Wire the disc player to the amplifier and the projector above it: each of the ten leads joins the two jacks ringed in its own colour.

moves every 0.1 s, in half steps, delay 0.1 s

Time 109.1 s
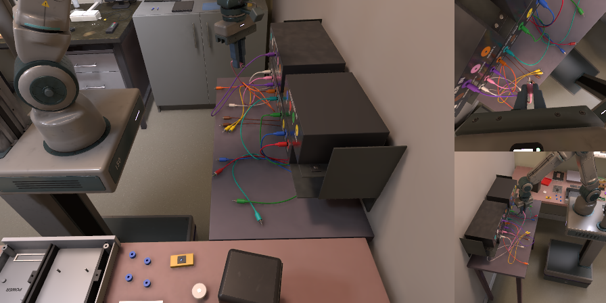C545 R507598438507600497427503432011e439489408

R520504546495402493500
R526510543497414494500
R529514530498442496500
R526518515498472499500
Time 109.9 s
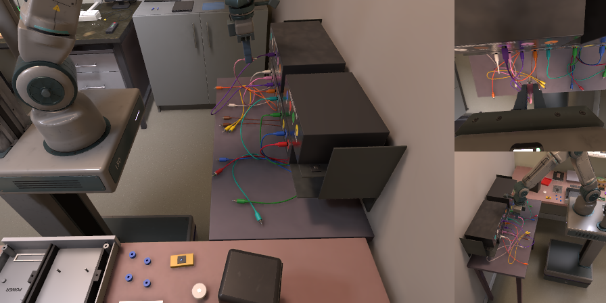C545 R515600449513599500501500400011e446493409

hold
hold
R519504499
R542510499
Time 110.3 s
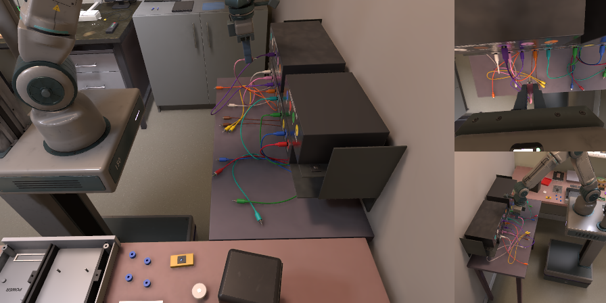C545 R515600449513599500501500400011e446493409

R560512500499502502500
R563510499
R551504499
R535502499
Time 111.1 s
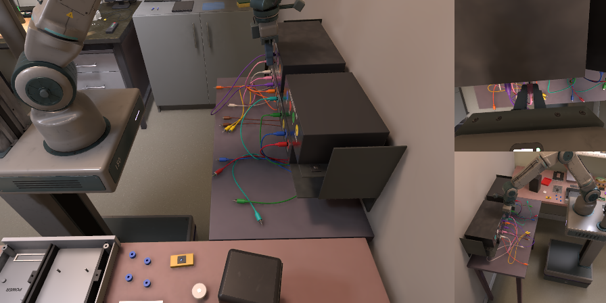C545 R531603449512599500500500400011e458501411

R518498501
R521500500
R522500501
R522500501
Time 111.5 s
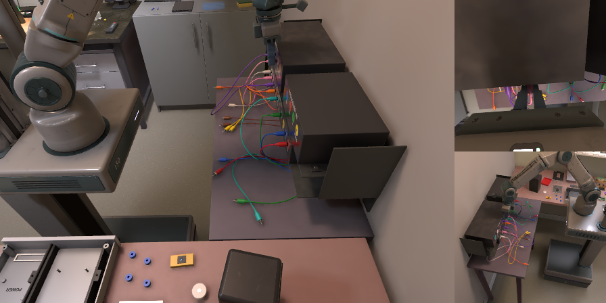C545 R533602449511599499500499400011e459503411

hold
hold
R511498502
R503498502500500496515
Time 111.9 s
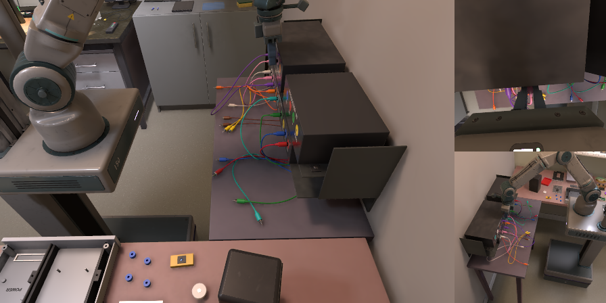C545 R533602449510599499500499400011e460503411

R502498501
hold
hold
R496498500
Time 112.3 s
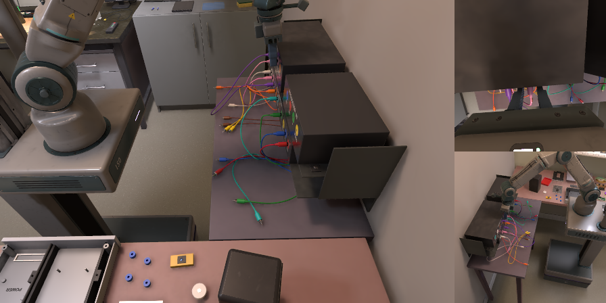C545 R533602449512599499500499400026e459502411

R481496501
R459490499e467476502
R422482492502506501500
R395476481502520501500
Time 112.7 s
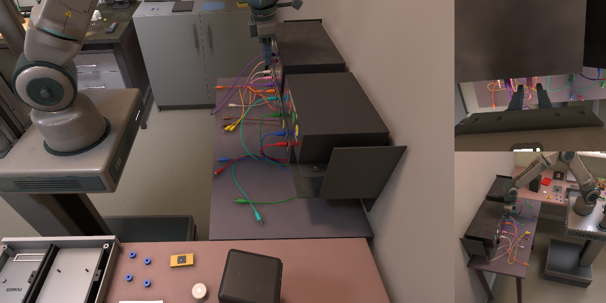C545 R528601449512599499500499400026e456500411

R394480464505550503500
R408494451506580506503
R432524449507600508500
R452554456505604507500
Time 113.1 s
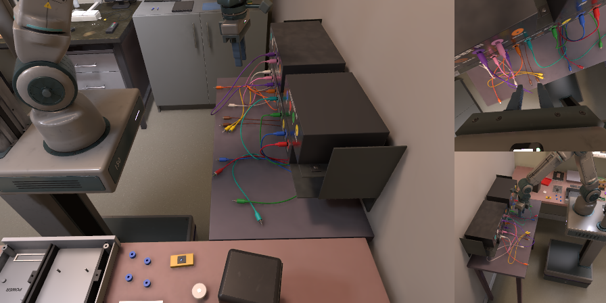C545 R507598442510600499459503409029e440490407

R471576470505606507500
R483588481503606506500e531526546
R492592491501606505500
R494594494500606504500
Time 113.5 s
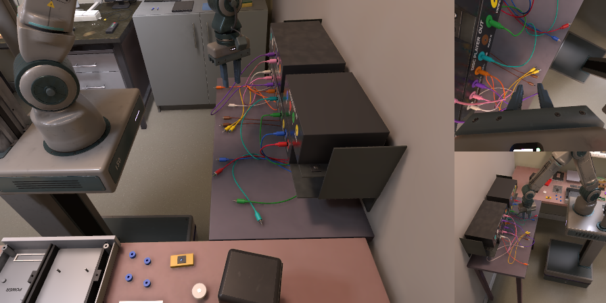C545 R501614436503600497408502462029e442492412

R498594496498606503500
R499594497496602502500
R500598500497586501500
R500598500497566501500
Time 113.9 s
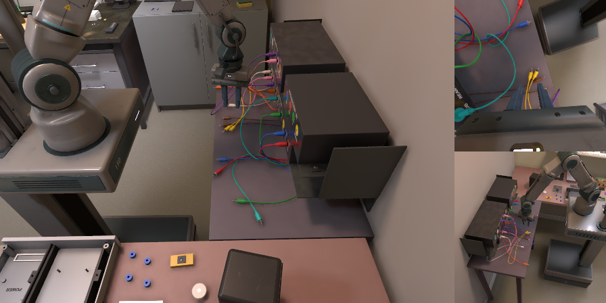C545 R501634436498600495406500533029e451502424

R500578500499536502500e536554534
R500550500500512500500
R497522501
R498506499500500500500
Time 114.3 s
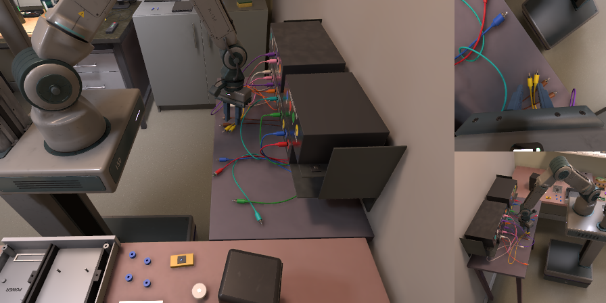C545 R501648436497600494416500554029e459513431

hold
hold
hold
R485510478497500501488
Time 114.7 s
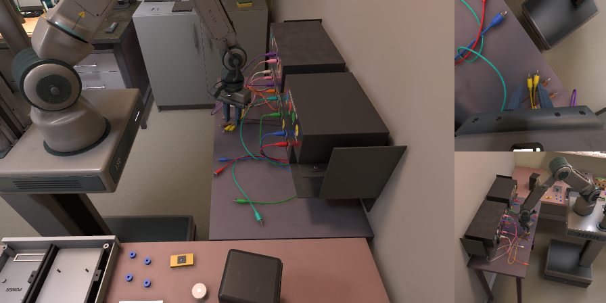C545 R501648436496600494416500554029e459514432

R472520456495502501500
R471528451494502503500
R478528462496502502500
R486526476
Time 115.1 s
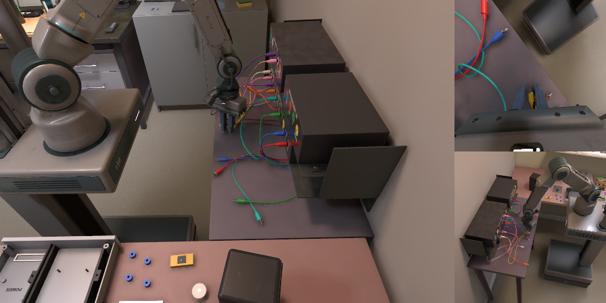C545 R497652429495600491416501555017e461515431

R491518488
R496510495
R500504500
R506502506
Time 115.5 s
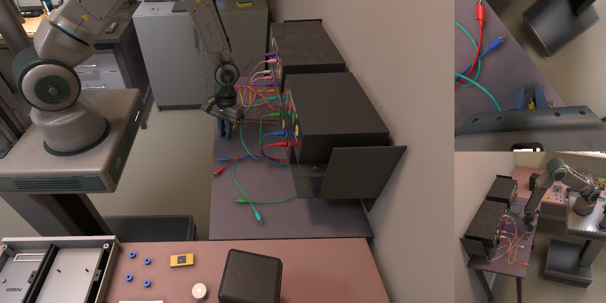C545 R494656426495599491417501555017e463517430

R510500515
R516500525
R521500531
R520500533
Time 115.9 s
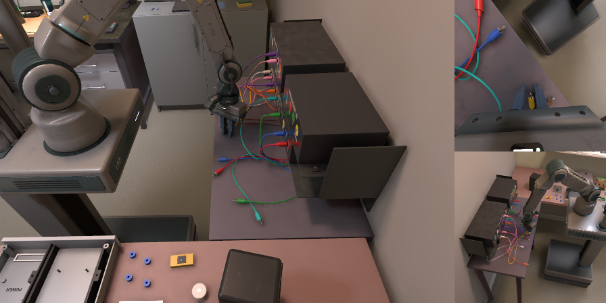C545 R497656429494599491417500555017e463518432

R520502533
R516500525500500500500
R512500516
R505502507
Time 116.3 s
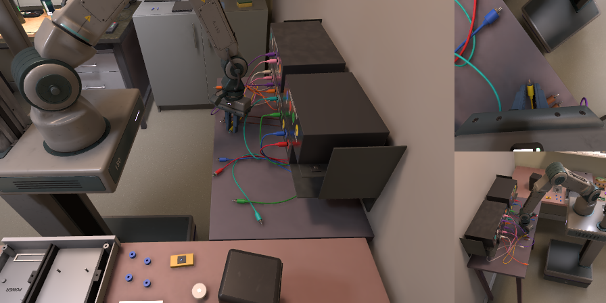C545 R500656435494599491417500555017e463520435

hold
hold
hold
hold
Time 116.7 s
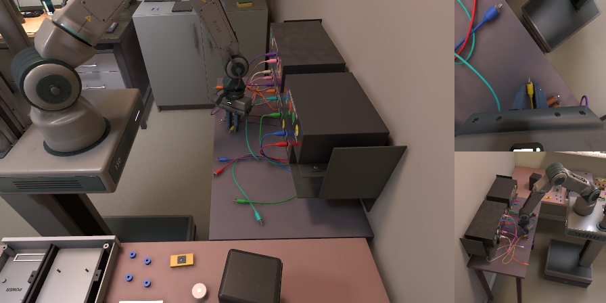C545 R501656435494599490417500555017e463520435

R502500504
R504500505500502500483
R502500504
hold
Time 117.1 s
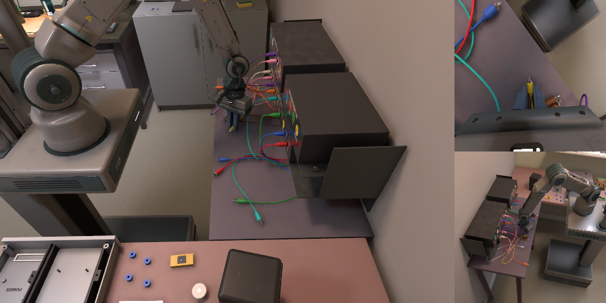C545 R501656436494599491417500555011e463521436

hold
hold
hold
R501482498
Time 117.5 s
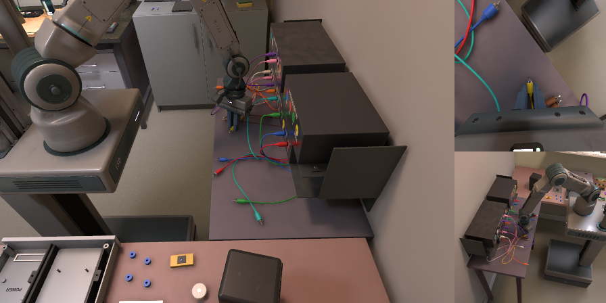C545 R501656436494599491417500556011e463521436

R503458499
R506420501
R507390500e446434482
R509370501
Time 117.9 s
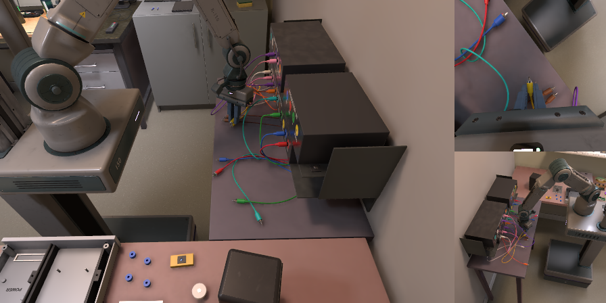C545 R502645436494599491417500556011e459515434

R509364501500498500500
R511362497500494500500
R510366490500486500500
R512382475502458501500
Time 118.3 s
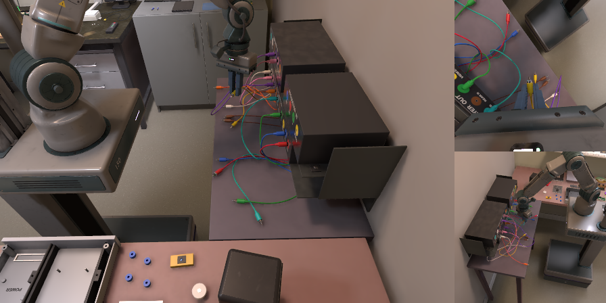C545 R504617436495599491416501553011e446500427

R514404460504424500500
R517430443505404499500e470462432
R515454430505396496500e476470438
R516480421503394495500
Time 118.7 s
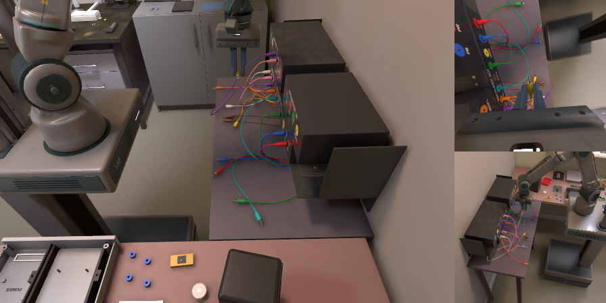C545 R507598426500600493400500502011e438490414

R518498418500392496500
R518520420497392494500
R519538430495392493500
R519558447493394492500
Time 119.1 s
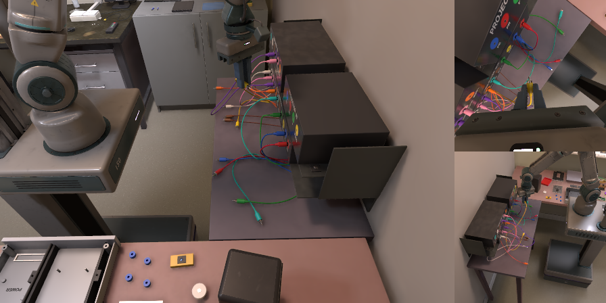C545 R510600410508600496426503433011e436487402

R519572463493396492500
R517584478493408492500
R515586490493424492500e564532470
R513572498494454494500e556530475
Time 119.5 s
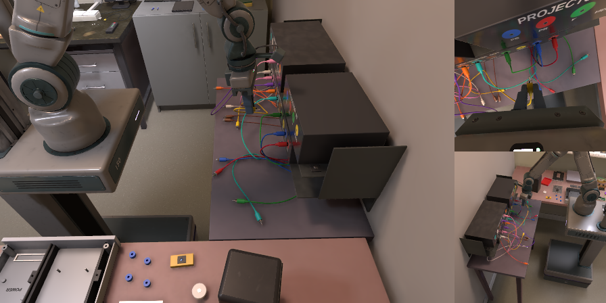C545 R514615403515599499486502401011e445490395

R507548500e541524482
R504522500500496500500e518512492
hold
R500500500
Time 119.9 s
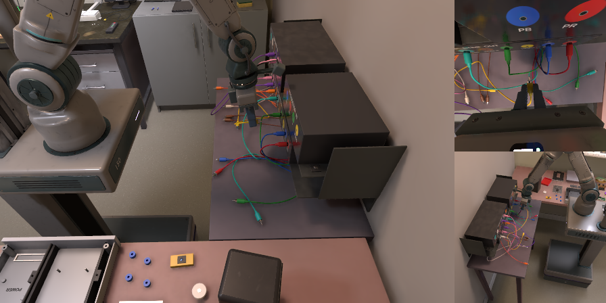C545 R515624403517599500501500400011e454495392

hold
hold
hold
R519504499
R538510499499502502500e531520483
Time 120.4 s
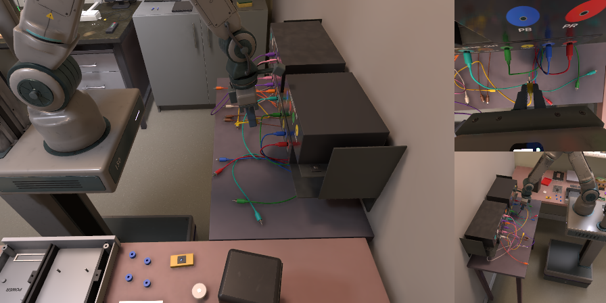C545 R516624403517599500501500400011e454495392

R554512499500502504500e541530473
R558510499e542532476
R548504500
R534502501
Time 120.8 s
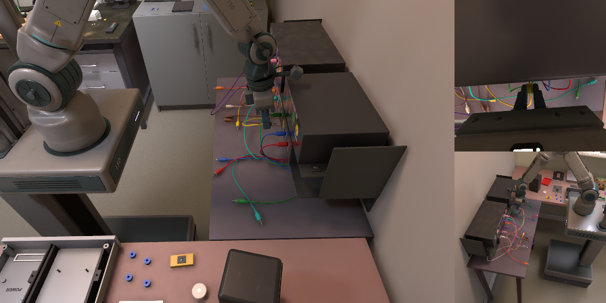C545 R526626403515599500500500400011e461501388

R523500500
R516500500
R513500501
R513500501
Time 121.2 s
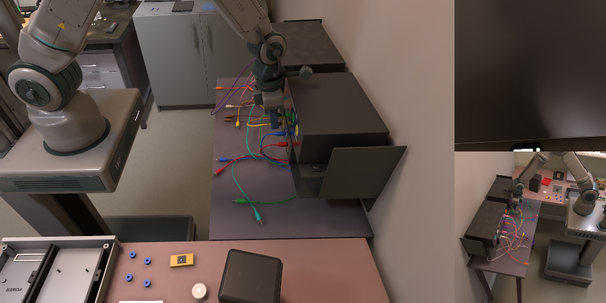C545 R531626403515599500500500400011e465503387

R519500499
R521498500
R523498500e509508489
R521498500e508508486
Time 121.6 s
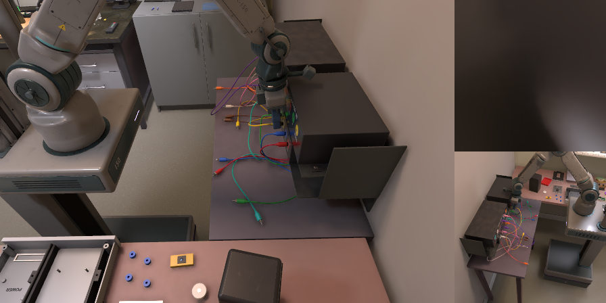C545 R532626403514599499500499400011e466505387

hold
hold
R512498500
R504498500500500496515
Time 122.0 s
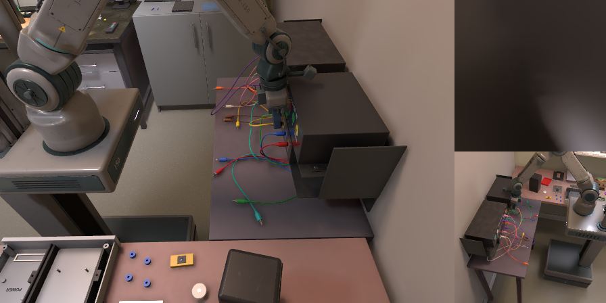C545 R532626403513599499500499400011e467505385

R502498501
hold
hold
R497498498
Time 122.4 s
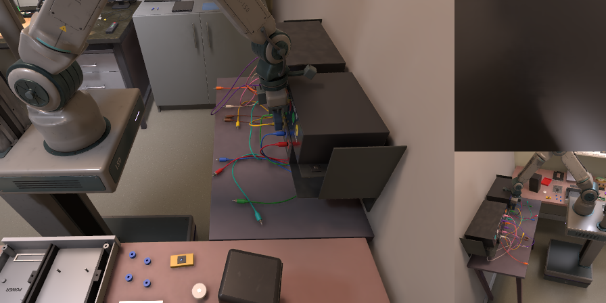C545 R533626403515599499500499400026e466505385

R489484498
R477464500
R457434503500504500500
R439414506502512501500
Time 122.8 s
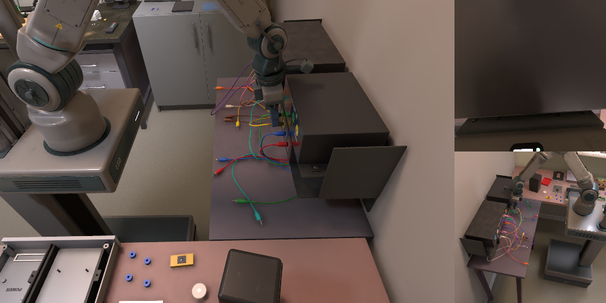C545 R530621403515599499500499400026e463502385

R429408523505538503500
R429418542508564507503
R438440563510586510500
R448460574510598510500
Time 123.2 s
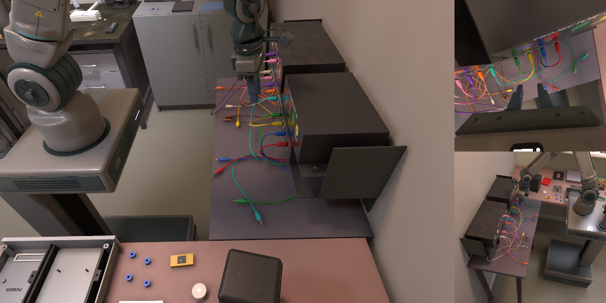C545 R516603409513599499468503405029e446490387

R456480581508602509500
R462492586506602510500
R467502589506602510500
R471512590504602509500
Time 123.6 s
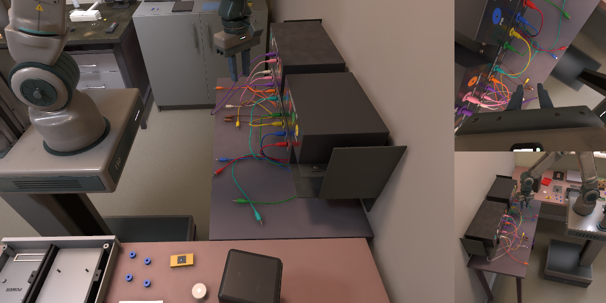C545 R507599426505600498413503451029e440488397

R473526586502602508500
R475540583499602509500
R478556570499604509500
R480568558498604508500e526536571
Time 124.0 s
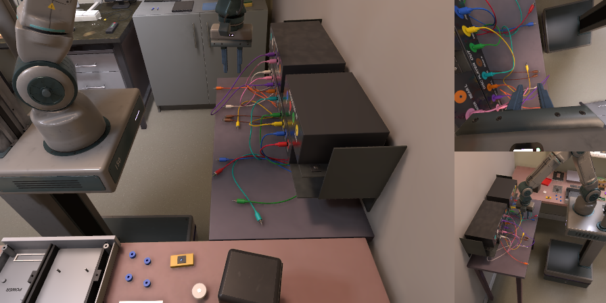C545 R502606444498600498402498521029e443491408

R485580542495602509500
R491588532493602508500
R495596516492600507500
R496602507490594506500
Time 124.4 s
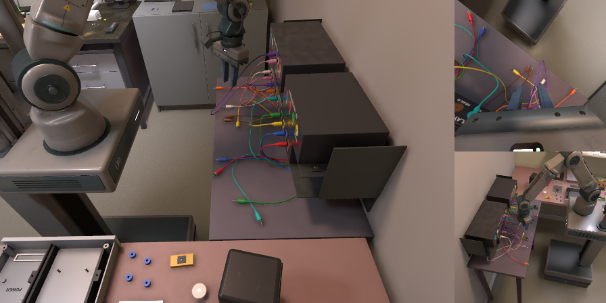C545 R499620452492600498434496575029e450500422

R496606502492574507500
R500604500495550504500
R501580498497524501500
R500550500500508500500
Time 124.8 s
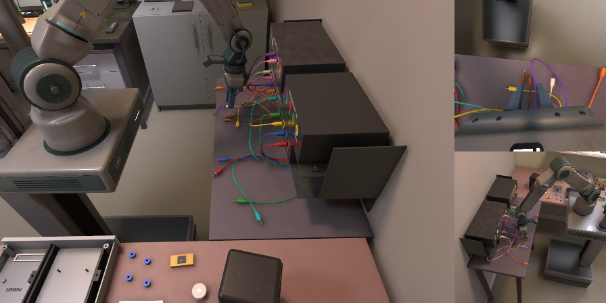C545 R499644452486599498485500599029e459513432

R499522502
R500508500
hold
hold
hold
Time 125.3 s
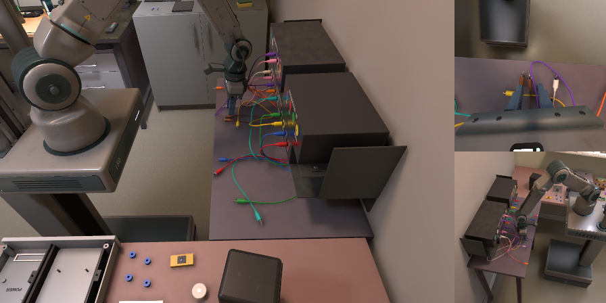C545 R499649453486599498486500599029e462518434

R472508496500502493495
R447518492501504487500
R440524493501502487500
R455526495502502489500
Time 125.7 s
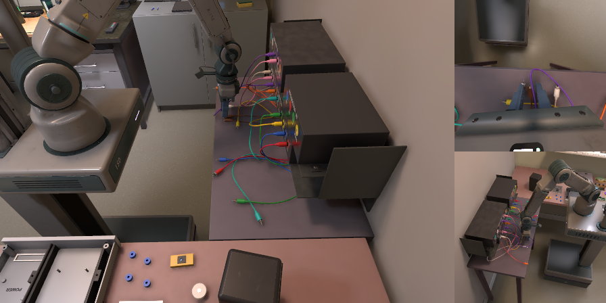C545 R494650452491600499487500599024e459516435

R474524497
R487516499
R496508500
R500506500
